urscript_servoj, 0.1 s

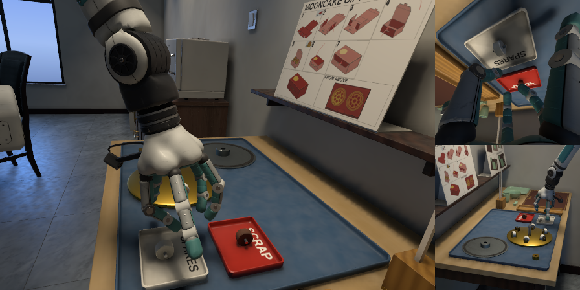R joints 53 20 127 1 13 -45, 361 -395 86, 21 -27 -94, 96 -12 25, 42, tips 0 -29 147, 111 -36 131, 17 24 147, -17 23 146, -113 -37 129. Torso joints 653. Camera 160 -697 342, 59 73 -34, 79 -61 7
servoj([0.9225, 0.3444, 2.2158, 0.0213, 0.2302, -0.7837])
rq_move(187)
set_thumb([0.000, -0.029, 0.147])
set_index([0.111, -0.036, 0.131])
set_middle([0.017, 0.024, 0.147])
set_ring([-0.017, 0.023, 0.146])
set_little([-0.113, -0.037, 0.129])
set_torso([0.653])

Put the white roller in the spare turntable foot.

servoj([0.9573, 0.3942, 2.1444, 0.0098, 0.4489, -0.8976])
rq_move(186)
set_index([0.113, -0.037, 0.129])
set_middle([0.018, 0.024, 0.146])
set_little([-0.112, -0.037, 0.129])
